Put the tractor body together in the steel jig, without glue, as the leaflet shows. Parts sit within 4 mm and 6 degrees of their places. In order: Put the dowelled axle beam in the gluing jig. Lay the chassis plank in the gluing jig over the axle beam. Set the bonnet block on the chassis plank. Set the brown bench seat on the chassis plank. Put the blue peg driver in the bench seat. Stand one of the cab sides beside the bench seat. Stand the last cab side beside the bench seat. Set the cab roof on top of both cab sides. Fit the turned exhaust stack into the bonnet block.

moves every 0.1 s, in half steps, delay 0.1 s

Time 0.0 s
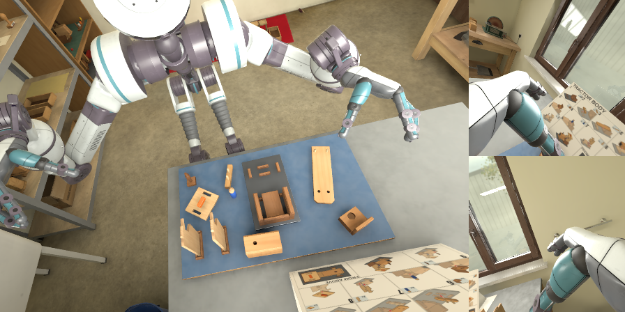C557 R375613306575553461475468409119t521486652i530630654m506630655e293696376 L565629339486547413402506519119t521513652i530370654m506370654e577695458

hold
B499501500
B496505499
B492510497
B488516496
B485520495
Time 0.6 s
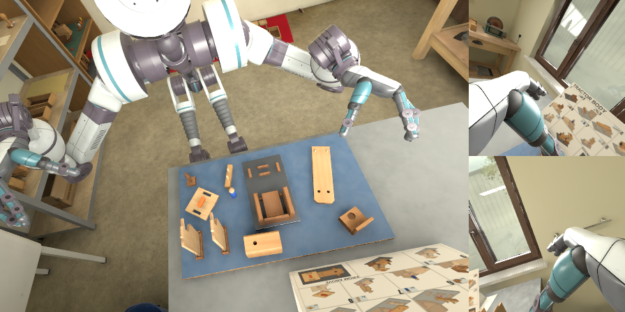C557 R375614308575553461475469409119t521486652i530630654m506630655e294696378 L566629339486547413402506520119t521513652i530370654m506370654e578695460

B481525494
B478529493
B475532492
B473535491
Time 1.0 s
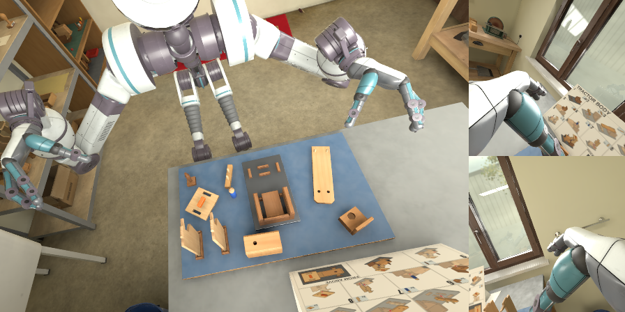C557 R380613318574553460473469409119t521486652i530630654m506630655e300696389 L571629347484547413402506521119t521513652i530370654m506370654e586695466

B471538490
B470539490
B470540490
B470540490
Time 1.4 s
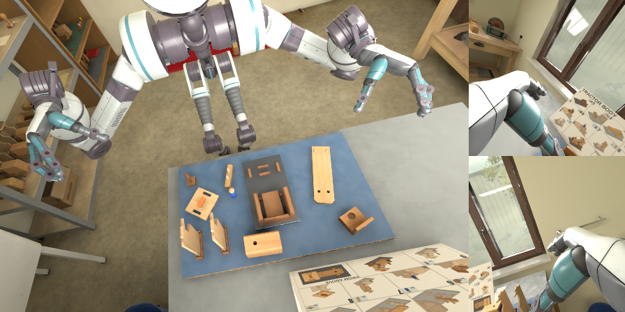C557 R388613335573553458471468410119t521486652i530630654m506630655e310696408 L580629358482547414403506524119t521513652i530370654m506370654e597695477

B470540490
B471538490
B472537491
B474534492
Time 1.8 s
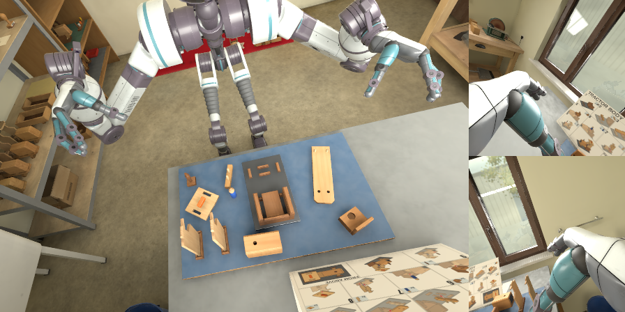C557 R397613351572553455468468411119t521486652i530630654m506630655e321696427 L589629369479547414404506526119t521513652i530370654m506370654e610695488

B476531493
B479527493
B483523494
B487518495
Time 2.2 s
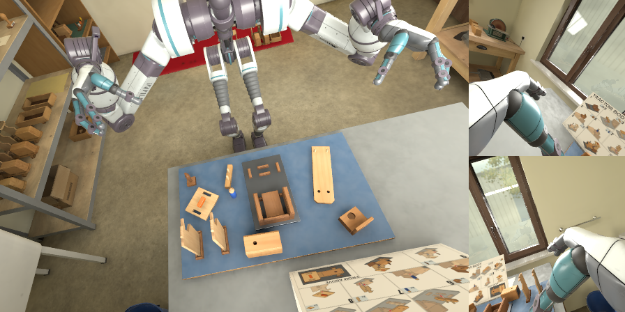C557 R405613365571553454466468411119t521486652i530630654m506630655e330696442 L597629379477547415404506529119t521513652i530370654m506370654e620695497

B490513497
B494507498
hold
hold
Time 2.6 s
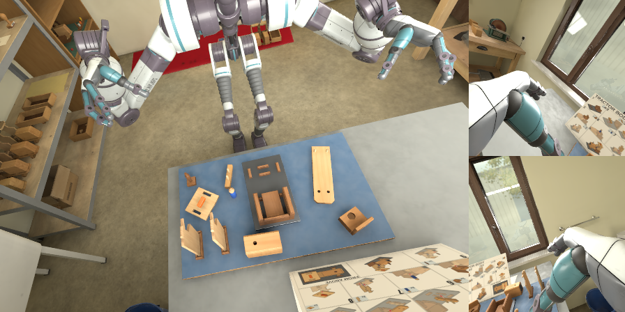C557 R408613371570553453465468412119t521486652i530630654m506630655e334696448 L601629383476547415405506530119t521513652i530370654m506370654e625695500

hold
hold
hold
hold
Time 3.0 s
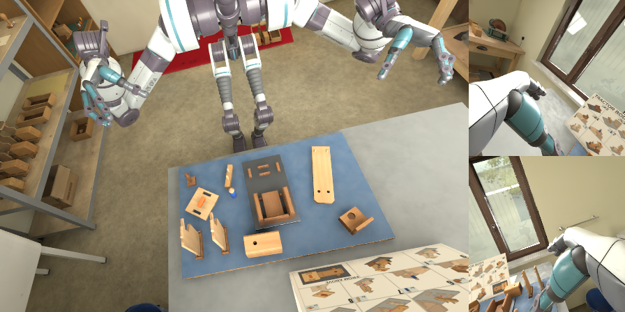C557 R408613370570553453465468412119t521486652i530630654m506630655e334696448 L600629382477547415405506530119t521513652i530370654m506370654e625695500

hold
hold
hold
R503500500
R507498500501496498500
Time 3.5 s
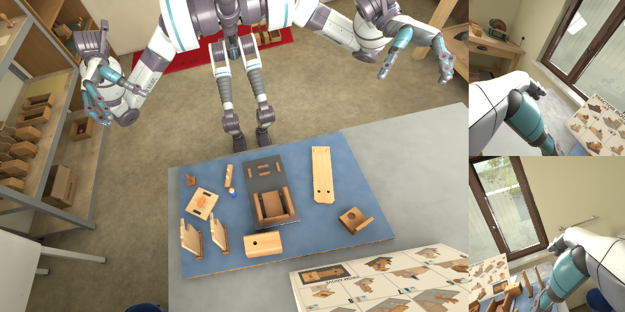C557 R408613371570553453465468412119t521486652i530630654m506630655e334696448 L600629382477547415405506530119t521513652i530370654m506370654e625695500

R513498500502494494500e498498499
R520498500503490492500e498498499
R527496500504488488500e498496499
R533494499505484486500e498496496
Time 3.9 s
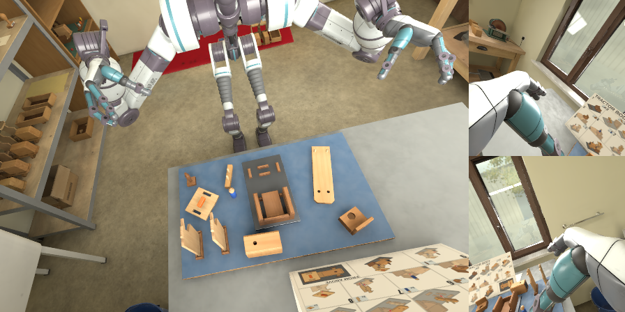C557 R411613371575551458469471410119t521486652i530630654m506630655e334696448 L600629382477547415405506530119t521513652i530370654m506370654e625695500

R540494500508482483500e499494494
R543492502509478482500e499494494
R546488505510476477500e499494494
R548486506513474472500e498494493
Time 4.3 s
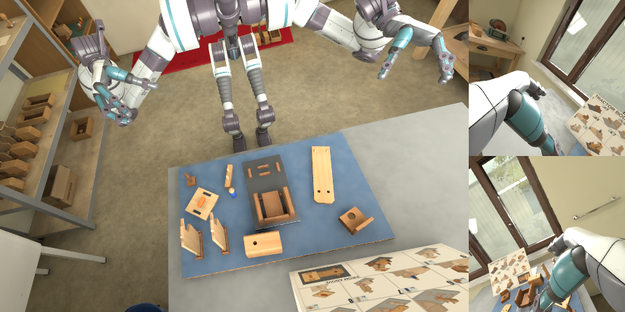C557 R420611372585544471478480405119t521486652i530630654m506630655e333694447 L600629382477547415405506530119t521513652i530370654m506370654e625694500

R551482505515474469500e499492492
R550478507519472467500e499490492
R550476510522470464500e499490492
R546472509527470460500e498490493
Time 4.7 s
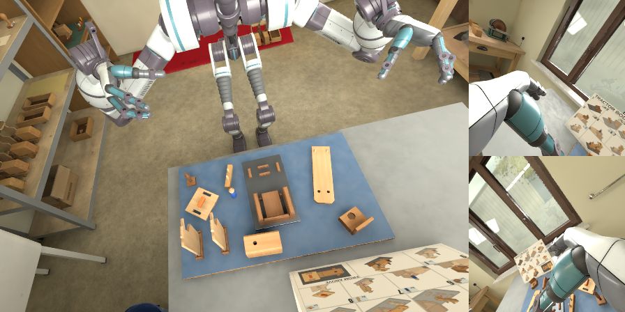C557 R431606374596527493494495400119t521486652i530630654m506630655e332692445 L600629382477547415405506530119t521513652i530370654m506370654e625694500

R541466505531470455500e497490490
R536460502535470453500e497488490
R528460496539470451500e497490490
R520456487544470448500e496486492
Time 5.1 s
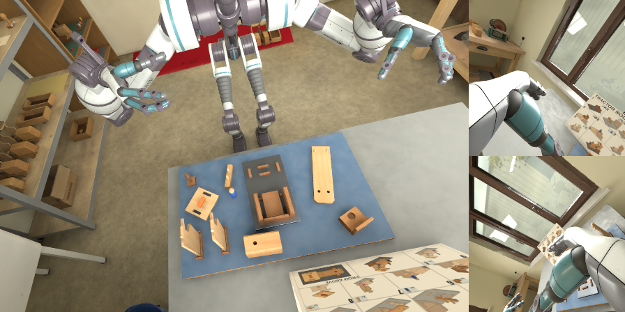C557 R439598376599496516517515403119t521486652i530630654m506630655e331689443 L600629382477547415405506530119t521513652i530370654m506370654e625695500

R511454478549472447500e496486492
R502454464553474445500e496484492
R493458450559476444500e495484494
R483464432563478442500e493484492
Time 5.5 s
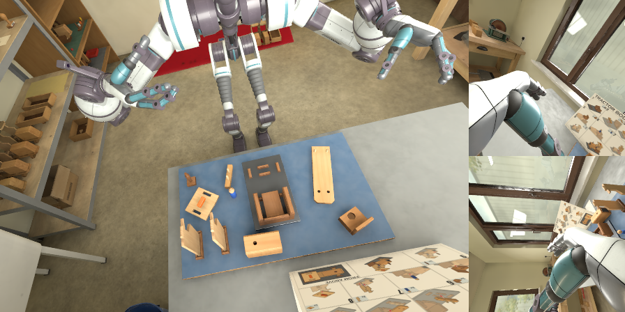C557 R441587371585454526544536418119t521486652i530630654m506630654e330686441 L600629382477547415405506529119t521513652i530370654m506370654e625694500

R472472417567482443500e492482494
R465486399573484442500e491482496
R459502385576488442500e491480496
R454520374579490441500e489478494
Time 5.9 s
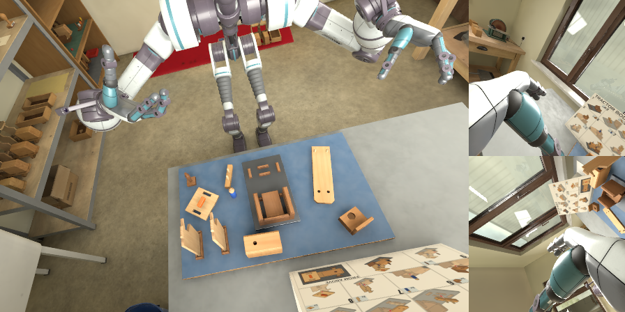C557 R434580353556417503571546446119t521486652i530630654m506630654e329682439 L600629382477547415405506530119t521513652i530370654m506370654e625694500

R452532370580490442500e488474493
R456534378580488442500e488470489
R469528395580486442500e493466482
R483518415577480443500e494462478
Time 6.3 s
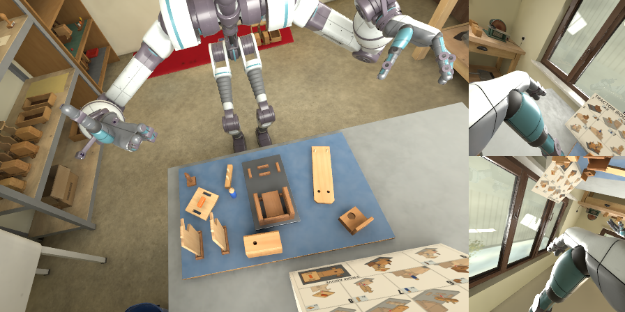C557 R424585328526410464589537473119t521486652i530630654m506630654e328679437 L600629382477547415405506530119t521513652i530370654m506370654e625695500

R497506433576476442500e493452472
R509504444574472440500e493448470
R517506453573472442500e494446471
R523516460573474445500e495446474
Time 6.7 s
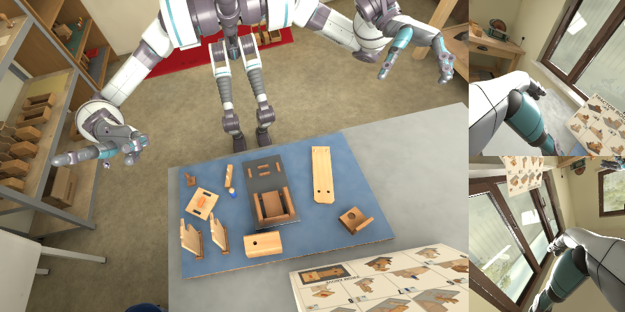C557 R422589310502440420600498503119t521486652i530630654m506630654e328671431 L600629382477547415405506529119t521513652i530370654m506370654e625695500

R527524467577474447500e495446476
R529530474575476449500e494448478
R532534481574478450500e494448481
R533538489575480453500e492446484
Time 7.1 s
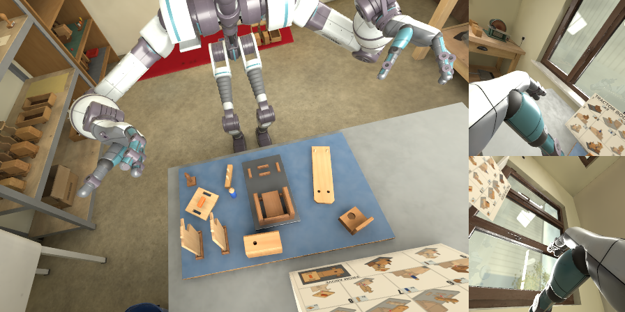C557 R428596302503488401590458508119t521486652i530630654m506630654e328662426 L600629382477547415405506529119t521513652i530370654m506370654e625694500

R533538499573482455500e492446487
R531540505573486459500e494450488
R526542509571490461500e494452491
R516546509571496465500e491454496
